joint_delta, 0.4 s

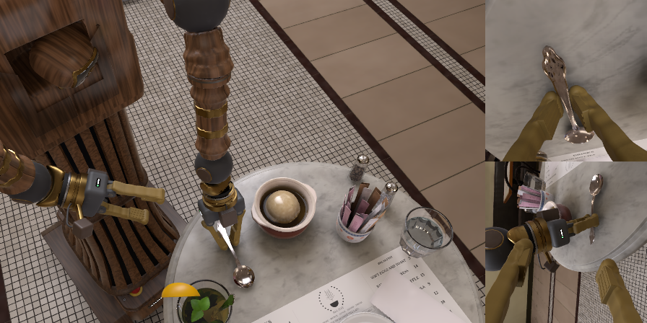R joints 121 -3 18 135 -29 65 -111, 392 -8 159, 54 70 -47, -29 -37 -88, 71. L joints 113 -11 10 99 32 7 143, 493 103 16, 31 -10 -95, 30 95 0, 9. Torso joints 439. Camera 788 -149 863, -42 40 -82, 66 75 3

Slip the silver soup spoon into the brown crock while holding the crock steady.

R501500500500500499501500 L512498501506503494500491
